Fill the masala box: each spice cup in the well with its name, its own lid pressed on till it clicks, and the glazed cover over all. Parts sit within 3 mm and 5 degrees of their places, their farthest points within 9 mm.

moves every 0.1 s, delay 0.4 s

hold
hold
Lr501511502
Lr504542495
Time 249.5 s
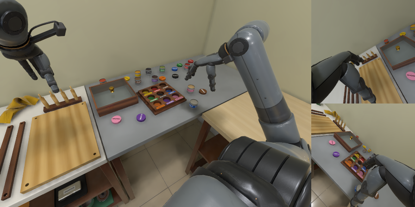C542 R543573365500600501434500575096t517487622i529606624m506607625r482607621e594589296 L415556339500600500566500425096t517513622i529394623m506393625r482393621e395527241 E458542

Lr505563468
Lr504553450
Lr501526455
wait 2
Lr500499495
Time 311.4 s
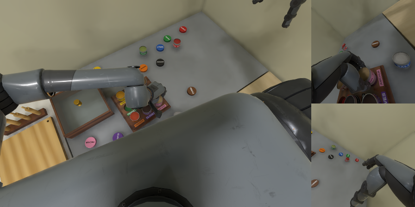C569 R585564351501600501461500592096t517487622i529606623m506607625r487540567e610581269 L501647312501600499443500418039t516482623i526426625m506428624r487458557e404565280 E477569

L500509500
L500508501t502488498m500505499r500499499
L500506500
hold
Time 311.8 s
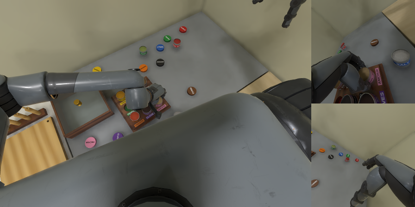C569 R585564351501600501461500592096t517487622i529606623m506607625r487540567e610581269 L502650312501600499443500418039t516482623i526426625m506428624r487458557e405567280 E477569

hold
Lt501491499i500505499m500504499
Lt500497500i500502500m500501500
L500500499t500501500i500499500m500499500
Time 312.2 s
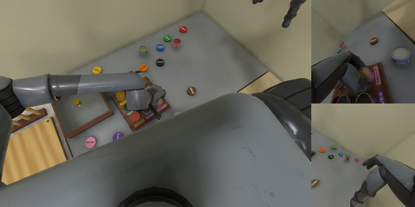C569 R585564351501600501461500592096t517487622i529606623m506607625r487540567e610581269 L502653312501600499443500418039t517483624i526426625m506428624r486457556e405568280 E477569

L500498499t500501500i500499500
L500490499t500502500i500498500m500498500
L500479500t500502500i500498500m500498500
L499466501t500506500i501495500m500493500r500501502
L496456502t500504500m500493500r500501505
L488453505500498500500r500501505e484472497
L478456509500496500500r500501505
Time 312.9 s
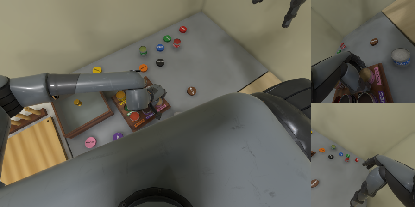C569 R585564351501600501461500592096t517487622i529606623m506607625r487540567e610581269 L502648312501600499443500418044t517485624i526423625m506426625r486457556e405565280 E477569

L466466513500493500500i500499500r500501505
L457477517500491500500r500501505
L452484519500490500500t500499500
L451487520500489500500
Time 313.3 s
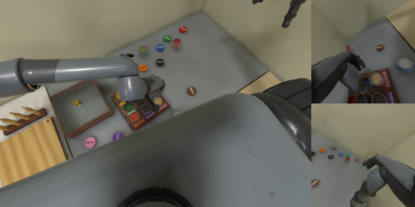C569 R585564351501600501461500592096t517487622i529606623m506607625r487540567e610581269 L496629314501600500445500416053t516489624i527419625m506419625r487458561e397553279 E477569

L451489520500488500500
L451489519500487500500
L450489517500486500500
L449489514500486500500
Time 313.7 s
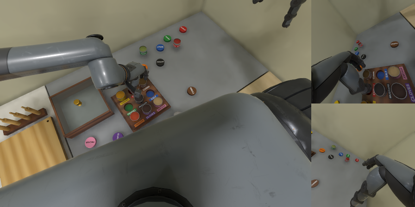C569 R585564351501600501461500592096t517487622i529606623m506607625r487540567e611581269 L477621322501600500458500409053t516488624i527419625m506419625r487459566e387544269 E477569

L448488509500486500500
L448487504500485500500
L448487499500485501500
L448488496499485501500
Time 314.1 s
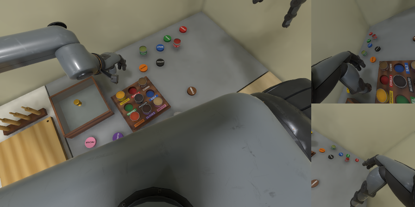C569 R585564351501600501461500592096t517487622i529606623m506607625r487540567e610581269 L455616330501600500478501402053t517488624i527419625m506419625r487459566e379539257 E477569

L448487493500485500500
L448487490500485500500
L449487487500486500500
L450488485500486500500
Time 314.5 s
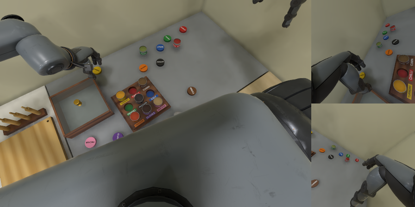C569 R585564351501600501461500592096t517487622i529606623m506607625r487540567e610581269 L432610330501600500500500400053t517488624i527419625m506419625r487459566e374533243 E477569

L450488483500486500500
L451487481500486500500
L451487480499487501500
L452488479499488501500
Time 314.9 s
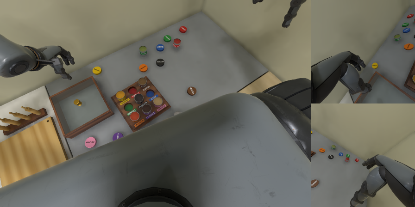C569 R585564351501600501461500592096t517487622i529606623m506607625r487540567e611581269 L410605325501600501522500402053t517488624i527419625m506419625r487459566e372528227 E477569

L453488478500488500500
L455488477500489500500
L460490478500492500500
L467492481500494500500
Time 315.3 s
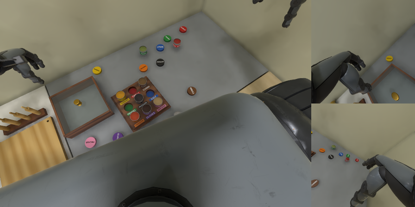C569 R585564351501600501461500592096t517487622i529606623m506607625r487540567e610581269 L388599317501600500541500409053t517488624i527419625m506419625r487459566e374524213 E477569

L475494486500495500500
L483495491500497500500
L492498496
hold
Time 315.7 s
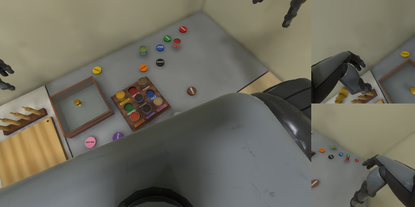C569 R585564351501600501461500592096t517487622i529606623m506607625r487540567e611581269 L371595308501600501553500415053t517488624i527419625m506419625r487459566e378521202 E477569

hold
hold
R500498500 L500498500
R500492500e500491499 L500492500e500491501
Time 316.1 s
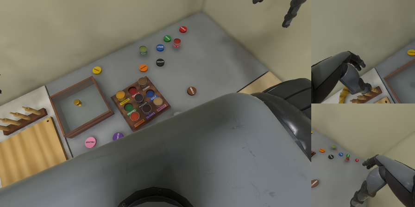C569 R585564351501600501461500592096t517487622i529606623m506607625r487540567e611581269 L366594306501600501555500416053t517488624i527419625m506419625r487459566e379520199 E477569

R500483500e500483499 L500483500e499482501
R500477499e500478500 L500477500e500478500
R500474499e501477503 L500474499e501479499
R500475500e501477503 L500475499e500479499
R500478500e500478501 L500478500e500479500
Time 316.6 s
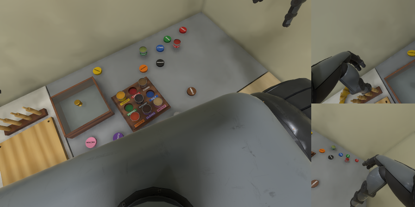C569 R585564351501600501461500592096t517487622i529606623m506607625r487540567e611581269 L366594306501600501555500416053t517488624i527419625m506419625r487459566e379520199 E477569

R500480500e500480499 L500480501e499479501
R500483500e499481498 L500483501e499480502
R500489500e499485496 L500488500e499483502
hold
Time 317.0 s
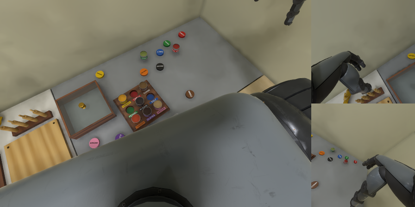C569 R585563351501600501461500592096t517487622i529606623m506607625r487540567e611580270 L366592306501600501555500417053t517488624i527419625m506419625r487459566e379519199 E477569

R500499500
hold
hold
hold
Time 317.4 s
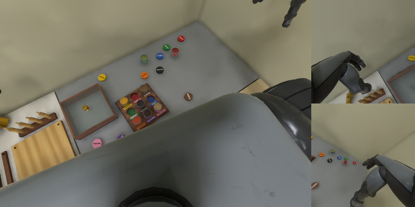C569 R585565351501600501461500592096t517487622i529606623m506607625r487540567e610581269 L366594306501600501555500416053t517488624i527419625m506419625r487459566e379520199 E477569

R496507506t500504501i500496501m500496500e502497496
R490515512t500510502i499491501m500490500e503495495
R483525520500501500500t500511502i499489501m500488500
R478532527500503500500t500512501i499488500m500488500
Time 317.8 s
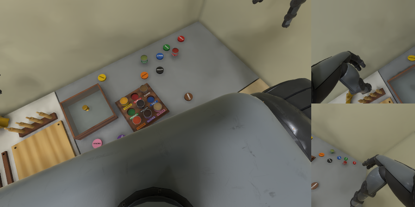C569 R585564351501600501461500592096t517487622i529606623m506607625r487540567e611581269 L366594306501600501555500416053t517488624i527419625m506419625r487459566e379520199 E477569

R475537531500503500500t500511500i499489500m500488500 L500500501
R473539533500504500500t500509500i500495500m500495500
R473539533501504500500t500503500i500496500m500495500
R473539532501504500500t500501500i500499500m500499500
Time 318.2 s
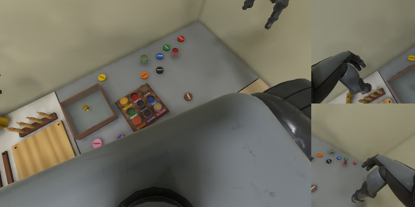C569 R578575359501600500463500593079t517499624i528594625m506595625r487540567e611580269 L366594306501600501555500416053t517488624i527419625m506419625r487459566e379520200 E477569

R472539532501505500500t500508500i500495500m500495500r500500498
R472539532501505500500t500499500i500499500m500499500r500499500
R473539532501505500500t500507500i500495500m500495500r500500499
R472539532501505500500t500498500i500501500m500501500r500500501
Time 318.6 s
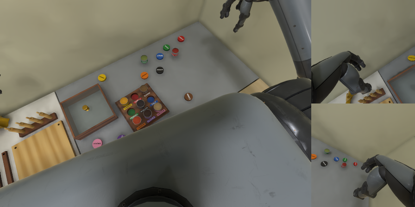C569 R567592373501600499468501595065t517506624i527587625m506588625r487540567e610580276 L366594306501600501555500416053t517488624i527419625m506419625r487459566e379520199 E477569

R471539532501505500500m500501500
R472539532501505500500
R472540532501505500500
R472540532501504500500
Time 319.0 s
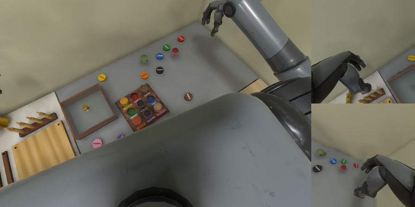C569 R556609387501600499476501597057t517511624i527583625m506584625r487540566e604582287 L366594306501600501555500416053t517488624i527419625m506419625r487459566e379520199 E477569

R472540531501504500500
R473541529501504501500
R477545525501504501500
R481547521501504500500
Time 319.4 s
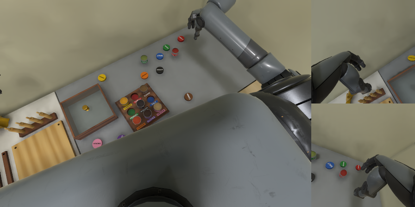C569 R544626401501600499482501598061t517508624i527586625m506586625r487540567e592589299 L366594306501600501555500416053t517488624i527419625m506419625r487459566e379520199 E477569

R487546514501503500500
R492540508501502500500
R496531503501502500500
R498522501
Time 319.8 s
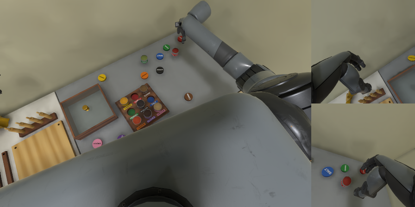C569 R535645412500600499489501599061t517508624i527586625m506586625r487540567e577594307 L366594306501600501555500416053t517488624i527419625m506419625r487459566e379520199 E477569

R500514500
R500507500500500500500
R499503500
R499502500
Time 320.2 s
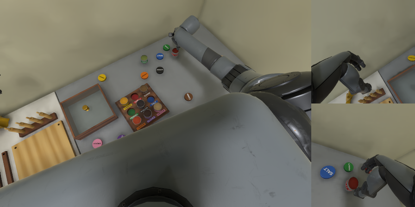C569 R533659415500600500491500600061t517508624i527586625m506586625r487540567e569597308 L366594306501600501555500416053t517488624i527419625m506419625r487459566e379520199 E477569

hold
hold
hold
R501507500
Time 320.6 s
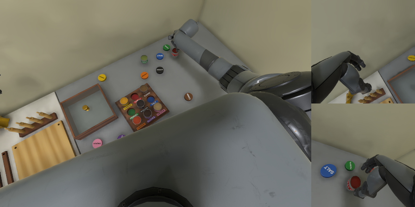C569 R533661415500600500491500600061t517508624i527586625m506586625r487540567e568597308 L366594306501600501555500416053t517488624i527419625m506419625r487459566e379520199 E477569

R502515500
R501519500
R500518500t500500499i500498500m500497500
R500516499t500503500i500495500m500495500
R500514499t500504500m500495500
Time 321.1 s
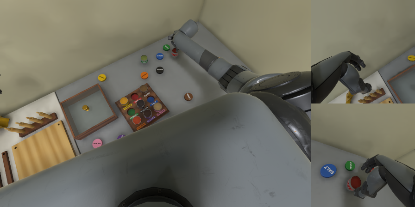C569 R533664415500600500491500600061t517508624i527586625m506586625r487540567e567598309 L366594306501600501555500416053t517488624i527419625m506419625r487459566e379520199 E477569

R500510499t500505500i500495500m500495500
R500506500i500495500m500495500
R500503500t500503500i500495500m500495500
R500501500t500504500i500495500m500495500
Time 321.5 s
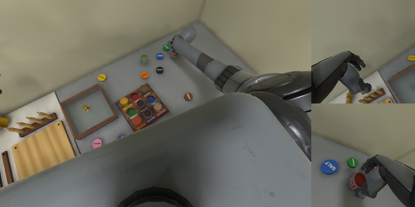C569 R533671415500600500491500600057t517510624i527583625m506583625r487540567e563599309 L366594306501600501555500416053t517488624i527419625m506419625r487459566e379520199 E477569

Rt500504500i500495500m500495500
Rt500504500i500495500m500495500
Rt499500500i500499500m500495500
Rt500502500i500499500m500499500
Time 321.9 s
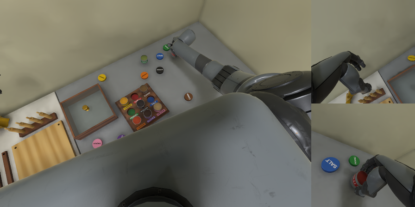C569 R533674415500600500491500600047t517514624i526577625m506577625r487540567e562599309 L366594306501600501555500416053t517488624i527419625m506419625r487459566e379520199 E477569

Rt500507499i500497499m500498499r500500499
R500498500t501512498i500495499m500497498r500500497
R500496500t501513498i500494499m500495498
R500488500t501513498i499493499m500494498r500500497
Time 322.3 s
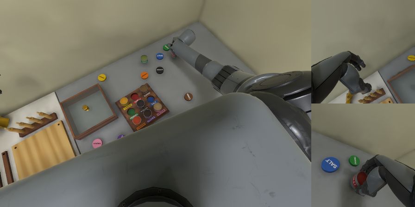C569 R533674415500600500491500600042t517515624i526574625m506573625r487540567e562599309 L366594306501600501555500416053t517488624i527419625m506419625r487459566e379520199 E477569

R500479499r500500497
R496467495r500500497
R492459488r500500497
R483461478e520501488
R475471468r500501497
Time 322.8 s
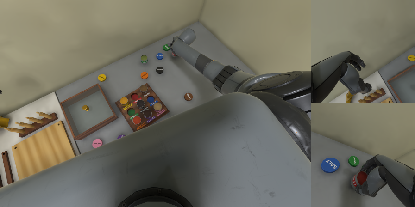C569 R533670414500600500491500600039t517517623i526573625m506573624r487540563e565599308 L366594306501600501555500416053t517488624i527419625m506419625r487459566e379520199 E477569

R469484461
R467493459
R466499458r500501498
R466500457
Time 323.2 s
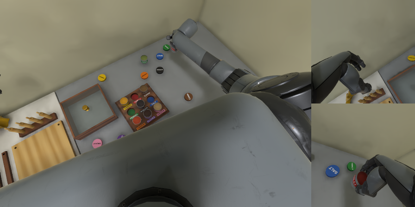C569 R529656409500600501491499600039t517517623i526573625m506573624r487540560e571599305 L366594306501600501555500416053t517488624i527419625m506419625r487459566e379520199 E477569

R466500457
R466500457500499500500e494510484
R466500457e492509485
R466500457e489509485
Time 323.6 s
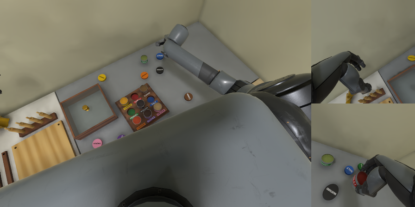C569 R513652389500600500491500600039t517517623i526573625m506573624r487542557e572606294 L366594306501600501555500416053t517488624i527419625m506419625r487459566e379520199 E477569

R466500457
R466499458
R466500458499499499500
R466500457
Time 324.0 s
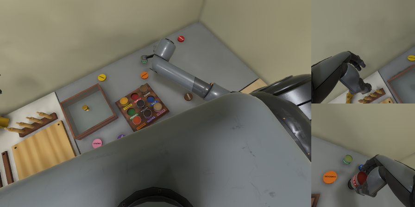C569 R498652371500600501490499600039t517517623i526573625m506573624r487542556e569610287 L366594306501600501555500416053t517488624i527419625m506419625r487459566e379520199 E477569

R467501457
R468503459e484506489
R472507465
R478511472500499500500
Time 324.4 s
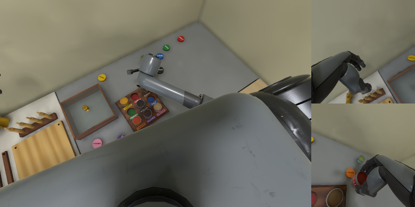C569 R483652352500600500490500599039t517517623i526573625m506573624r487542556e561614280 L366594306501600501555500416053t517488624i527419625m506419625r487459566e379520199 E477569

R486514482
R493515491
R498514497
R501511499
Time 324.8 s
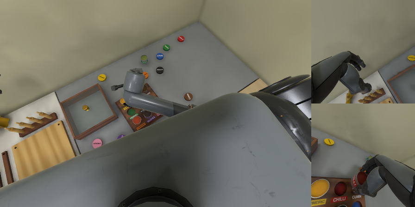C569 R470654336500600500490500599039t517517623i526573625m506573624r487542556e555616276 L366594306501600501555500416053t517488624i527419625m506419625r487459566e379520199 E477569

R501507500
R500505500
R500503500
hold
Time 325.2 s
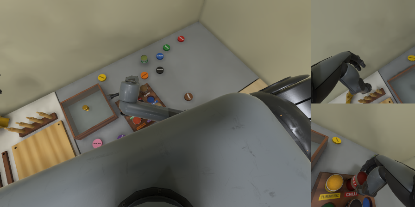C569 R467660332500600500489500599039t517517623i526573625m506573624r487542556e554616274 L366594306501600501555500416053t517488624i527419625m506419625r487459566e379520199 E477569

hold
Rt502512498m500494499r500501500
hold
hold
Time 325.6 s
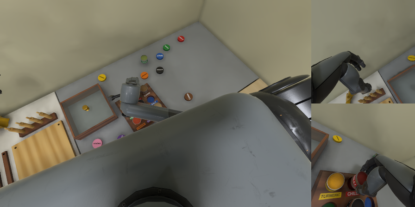C569 R467662332500600500489500599039t517517623i526573625m506573624r487542556e554616274 L366594306501600501555500416053t517488624i527419625m506419625r487459566e379520199 E477569

R500504500500500502500
R499508500500500503500
R500510500
R500509500
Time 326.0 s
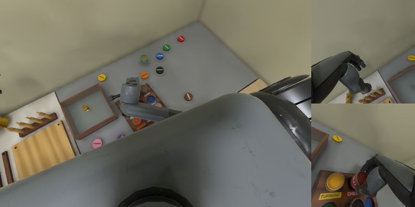C569 R467662332500600500489500599039t517517623i526573625m506573625r486543556e554616274 L366594306501600501555500416053t517488624i527419625m506419625r487459566e379520199 E477569

R500508500
R500507499
R500508499
R500509500
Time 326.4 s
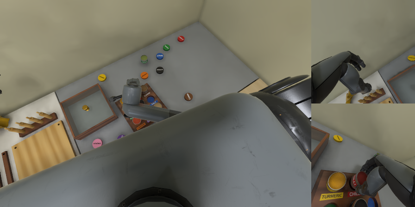C569 R467666332498600500489500599039t517517623i526573625m506572625r486543556e554616273 L366594306501600501555500416053t517488624i527419625m506419625r487459566e379520199 E477569

R500508500
R500506500
hold
hold
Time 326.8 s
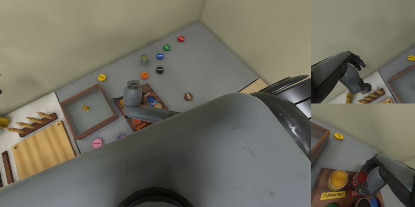C569 R467670332498600500489500599039t517517623i526573625m506572625r486543556e554616273 L366594306501600501555500416053t517488624i527419625m506419625r487459566e379520199 E477569

Rt501509499i500495499m500496499
Rt500503500i500498500m500499500
R501499500t500499500i500501500m500501500
R501498500
R501491500t500499500i500501500m500501500e502499503
